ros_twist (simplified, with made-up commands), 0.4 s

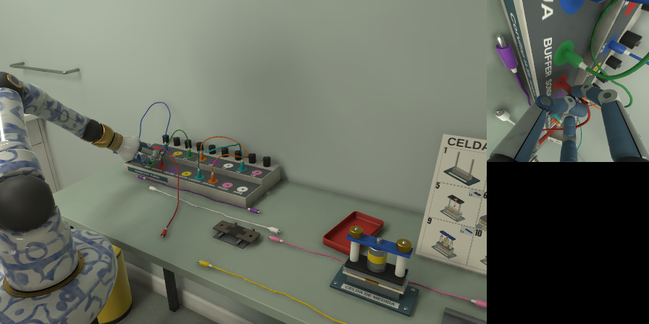R 625 228 65, 69 -39 -61, 53 -31 79, 13, tips 0 21 120, 9 9 144, -7 8 142. Base. Camera -261 -752 626, 75 52 -41, 55 -83 -5

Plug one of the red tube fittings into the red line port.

twist: {linear: {x: -0.004, y: 0.003, z: -0.014}, angular: {x: 0.00, y: 0.00, z: 0.00}}
gripper: {position: 0.000}
thumb: {thumb_x: 0.000, thumb_y: 0.000, thumb_z: 0.000}
index: {index_x: 0.000, index_y: 0.000, index_z: 0.000}
middle: {middle_x: 0.000, middle_y: 0.000, middle_z: 0.000}
cmd_vel: {linear: {x: 0.000, y: 0.000}, angular: {z: 0.000}}
